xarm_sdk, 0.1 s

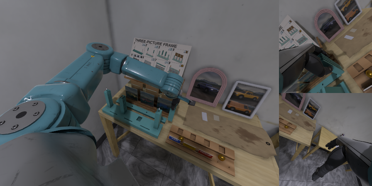R 396 -334 283, 0 0 -100, 100 0 0, 96, tips 15 -12 123, 21 106 124, 4 106 125. L 524 273 174, 1 0 -100, -93 -37 -1, 28, tips 17 -28 123, 26 -71 125, 5 -71 124. Base. Head 51 39. Camera 119 66 604, 49 60 -63, 77 -64 0
right.set_servo_cartesian([395.6, -333.9, 282.5, -180.0, -0.1, 90.0])
right.set_gripper_position(850)
right.move_thumb(15.1, -12.0, 123.1)
right.move_index(21.2, 105.6, 124.2)
right.move_middle(4.1, 106.3, 125.3)
left.set_servo_cartesian([524.0, 272.9, 174.5, -179.6, -0.2, -68.6])
left.set_gripper_position(249)
left.move_thumb(16.8, -27.8, 123.0)
left.move_index(25.8, -70.9, 124.7)
left.move_middle(5.1, -71.0, 124.1)
base.move(0.0, 0.0, 0.0)
head.move(50.6, 39.4)

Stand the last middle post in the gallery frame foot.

right.set_servo_cartesian([395.5, -333.8, 282.8, -180.0, 0.0, 90.0])
right.move_thumb(15.0, -12.0, 123.1)
right.move_index(21.2, 105.6, 124.3)
right.move_middle(4.0, 106.3, 125.3)
left.set_servo_cartesian([501.2, 335.5, 174.5, -180.7, 0.8, -68.6])
left.set_gripper_position(118)
left.move_thumb(17.9, -50.9, 114.4)
left.move_index(23.5, -59.8, 122.1)
left.move_middle(4.9, -60.2, 120.5)
base.move(-0.1, 0.0, 0.0)
